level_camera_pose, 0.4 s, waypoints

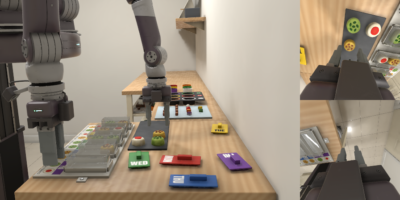R -210 221 600, 0 100 0, -9 0 -100, 28. L 17 264 1010, 0 100 0, -100 0 9, 50. Base. Camera 330, -1 18 98, 100 4 0
R448555400500600500491500400028 L504566503500600500400500509050 B500500500

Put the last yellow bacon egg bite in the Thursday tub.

R447555400 L505566503501600500400501509050
